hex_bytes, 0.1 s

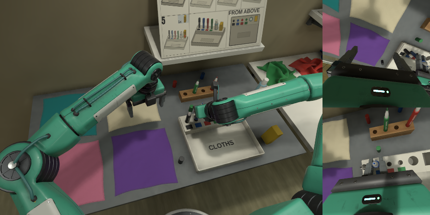R 207 680 470, -17 79 58, 96 0 27, 17. L -18 593 402, 0 100 0, 90 0 43, 110. Base. Camera 1601, 5 82 57, 100 -6 0

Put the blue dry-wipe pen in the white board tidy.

7FB802802800800800FFC800800800800800800000800800800
